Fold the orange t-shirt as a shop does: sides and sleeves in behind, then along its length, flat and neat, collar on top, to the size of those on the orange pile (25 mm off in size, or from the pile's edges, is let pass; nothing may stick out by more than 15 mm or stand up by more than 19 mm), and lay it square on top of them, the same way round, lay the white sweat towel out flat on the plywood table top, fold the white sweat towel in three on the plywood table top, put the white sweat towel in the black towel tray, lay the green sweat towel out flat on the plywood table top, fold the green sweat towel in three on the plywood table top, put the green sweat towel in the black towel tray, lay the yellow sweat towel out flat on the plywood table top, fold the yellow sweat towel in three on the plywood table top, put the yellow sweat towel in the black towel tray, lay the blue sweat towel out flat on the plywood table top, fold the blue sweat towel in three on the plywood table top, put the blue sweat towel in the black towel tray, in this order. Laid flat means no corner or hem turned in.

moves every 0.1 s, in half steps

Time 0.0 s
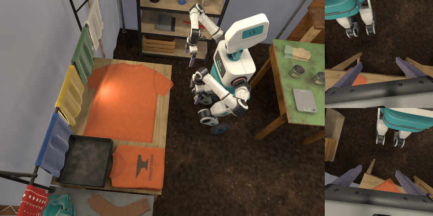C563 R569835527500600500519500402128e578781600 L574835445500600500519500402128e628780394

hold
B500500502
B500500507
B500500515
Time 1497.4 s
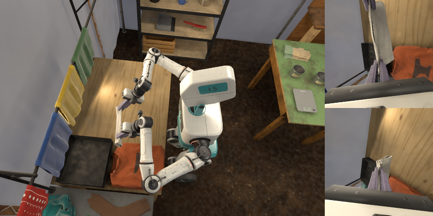C563 R448810399441578480579561504007e500779484 L451810353439579497579561505008e503778284

hold
hold
hold
hold
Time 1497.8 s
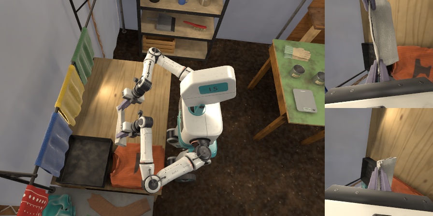C563 R449810399441578480579561504007e499778484 L452810353438579497579562505008e502778284

hold
hold
hold
hold
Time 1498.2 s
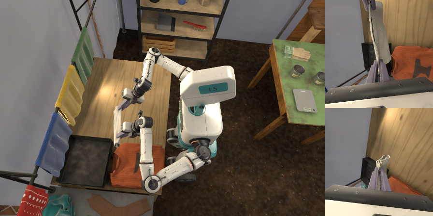C563 R449810399440578480579561504007e499778484 L452810353438579497579562505008e502778284

R500500500
hold
hold
hold
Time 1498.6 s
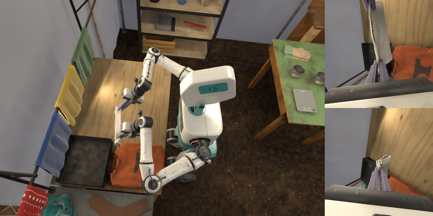C563 R449810399440578480579561504007e499778484 L452810353438579497579562505008e502778284

hold
hold
hold
hold
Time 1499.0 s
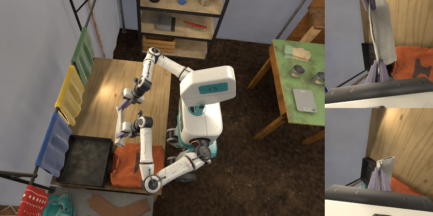C563 R449810399440578480579561504007e499778484 L452810353438579497579562505008e502778284

hold
hold
hold
hold
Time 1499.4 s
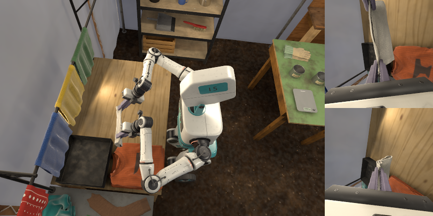C563 R449810399440578480579561504007e499778484 L452810353438579497579562505008e502778284

hold
hold
hold
hold
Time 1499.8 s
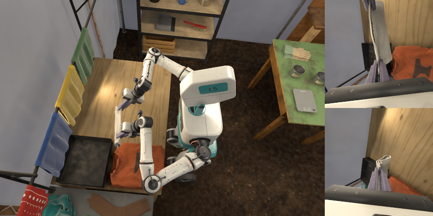C563 R449810399440578480579561504007e499778484 L452810353438579497579562505008e502778284

hold
hold
hold
hold
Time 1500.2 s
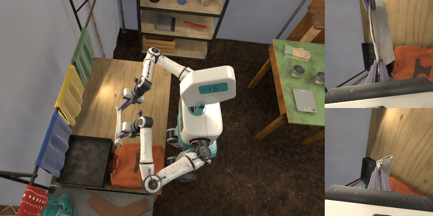C563 R449810399440578480579561504007e499778484 L452810353438579497579562505008e502778284

hold
hold
hold
hold
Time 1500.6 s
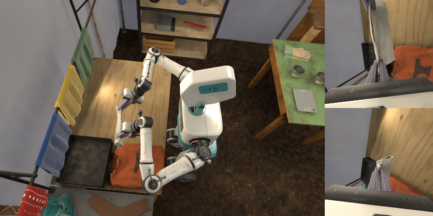C563 R449810399440578480579561504007e499778484 L452810353438579497579562505008e502778284

hold
hold
hold
hold
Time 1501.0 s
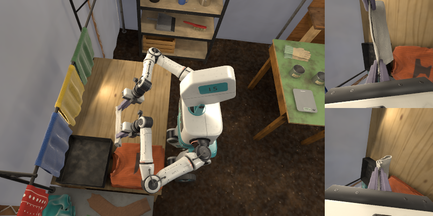C563 R449810399440578480579561504007e499778484 L452810353438579497579562505008e502778284

R500500489 L497500488
R499500477500502500500 L495500476500502500500
R496500469500504500500 L492500471
R496500469 L492500469500504500500
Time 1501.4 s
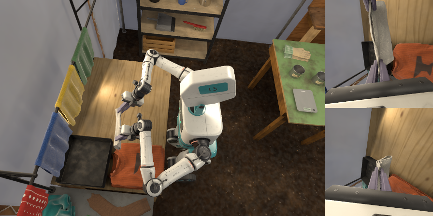C563 R449810394440578481579561503007e497778480 L450810348438579498579562504008e504779280

R494500470498502501500 L489500468
R494500468498502501500 L487500467498504501500
R492500464498504501500 L486500465498504501500
R491500463 L486500465500504500500
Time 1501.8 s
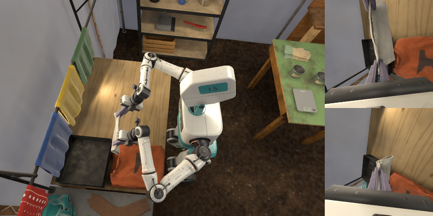C563 R447810386440578481579561501007e494777473 L448810341438579499579562502008e509780274

R489500463500504500500 L483502464500504500500
R488500464 L481502464500506500500
R485500463498504501500 L481502463
R482502462 L479500463498504501500
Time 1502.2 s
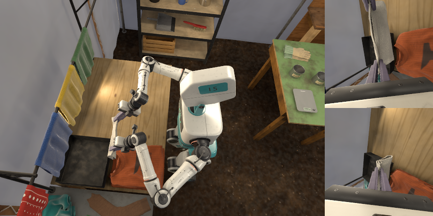C563 R444810378439578482579561498007e491776464 L443810333438579501579562499008e514782268

R482502462498504501500 L476502462498506501500
R482502462498504501500 L474502463498506501500
R481502463498504501500 L472502464500506500500
R477502464498504501500 L471502464
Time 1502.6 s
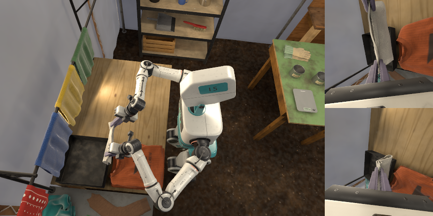C563 R440811370439577484579561496007e489776455 L438811325439579504579562496008e518783264

R477502464498504501500 L471502464498504501500
R476502467 L471502464498506501500
R472502468497500503500 L467502466501504502500
R467504466495498504500 L463504467
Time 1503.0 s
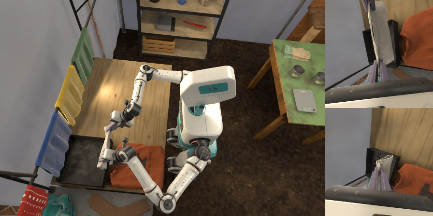C563 R434811362438577483578562494007e489776447 L431811317438578505578562494008e520784263

R462506466495498504500 L459506467500500504500
R457508468495498504500e500500472 L456508466
R453508469495496504500 L454510467500500504500
R450508473495496504500 L452510472500500504500
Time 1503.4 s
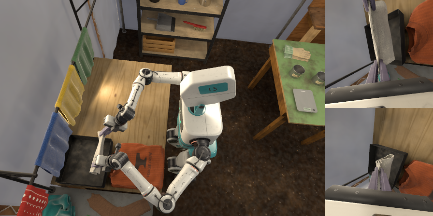C563 R425813355437575479577564494007e488777441 L421813310436577506577564494008e520786263

R448510478495496504500 L451510479
R450512483495498504500 L452510483500500504500
R451512492496498506500 L452512489498500505500
R455512495496496506500 L455512495498500505500
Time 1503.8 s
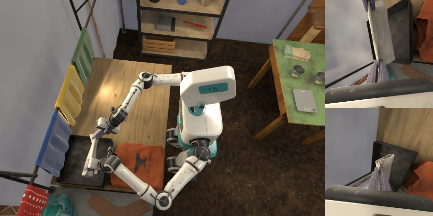C563 R414816352435572476575566494007e489780436 L410816307435575505575566494008e516787266

R454514497496498506500 L454514497500500506500
R452518498496498506500 L454518497500500506500
R454520499498498505500 L455520496500500506500
R457520500498498505500 L457520500500500506500
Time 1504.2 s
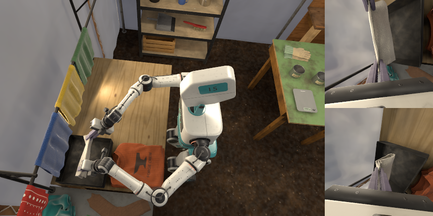C563 R404820351433570473573568494007e489783433 L400820307432573506573568495008e512789270

R460520501498498505500 L459520499
R460520501499498507500 L461522501498500505500
R462522502499498507500 L464522502499500507500
R466522501498498505500 L466522501500500506500
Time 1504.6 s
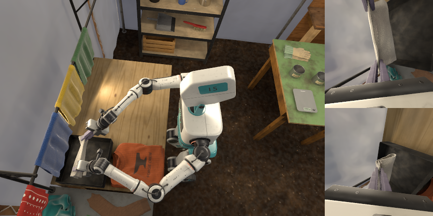C563 R395825352431567471570571495007e489787429 L392825307429571505570571494008e508792275

R470522501498500505500 L470520499
R473522502 L472522500500500504500
R474522504500500504500 L473522502500500504500
R475522503 L475522503500500504500
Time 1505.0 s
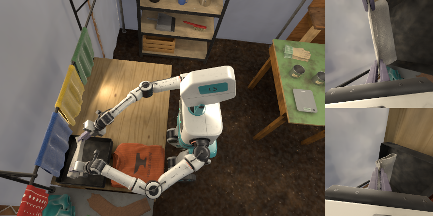C563 R390830352430565471569572495007e490790425 L386829307428569506569572495008e505794279

R477524503500500504500 L477522503500500504500
R479522502 L481522501500500504500
R482520503499498503500 L484522502
R484516502499498503500 L484518502500500504500
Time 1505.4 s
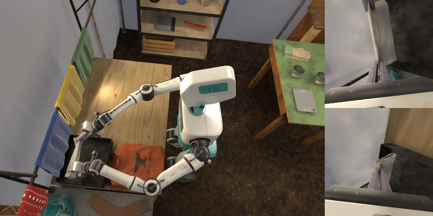C563 R385834353429563470568574495007e492792421 L382834308426568506567574495008e503796282

R491510504499500503500 L490510502
R498504501
hold
L499500498500500500500
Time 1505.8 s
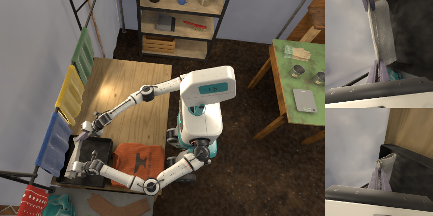C563 R385835353428563470567574495007e492793420 L381835308426567506567574495008e503797283

L499500498
hold
hold
hold
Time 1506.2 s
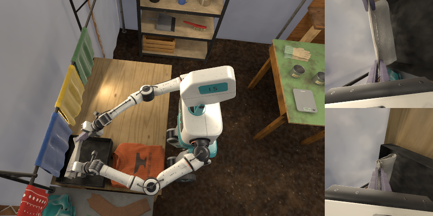C563 R385835353428563470567574495007e492793420 L381835308426567506567574495008e503797283

hold
hold
hold
hold
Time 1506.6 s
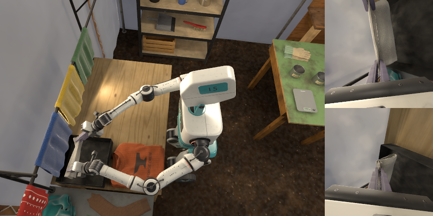C563 R385835353428563470567574495007e492793420 L381835308426567506567574495008e503797283

hold
hold
hold
hold
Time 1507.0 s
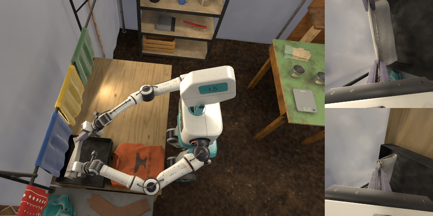C563 R385835353428563470567574495007e492793420 L381835308426567506567574495008e503797283

hold
hold
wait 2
R503508501 L504508500499500498500
R507516501501502497500 L508516503499500496500
